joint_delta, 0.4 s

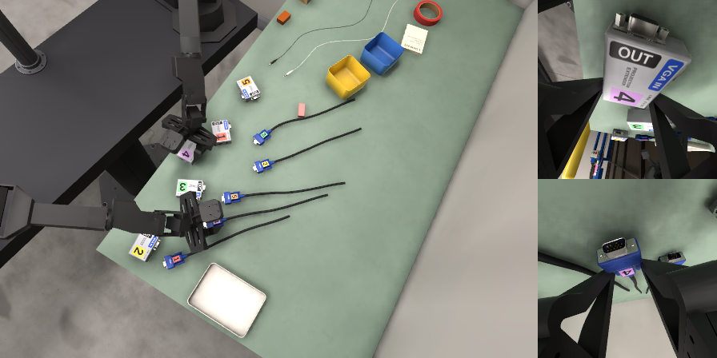R joints 40 50 64 22 30 -28, 539 -10 24, 33 53 -78, -81 59 6, 30. L joints 49 26 106 26 28 -50, 345 78 20, 9 -42 -90, 98 21 0, 49. Camera 732 -132 992, -16 30 -94, 78 63 7

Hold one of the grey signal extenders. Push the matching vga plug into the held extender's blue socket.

R500443437471606543490 L499475495491523518490
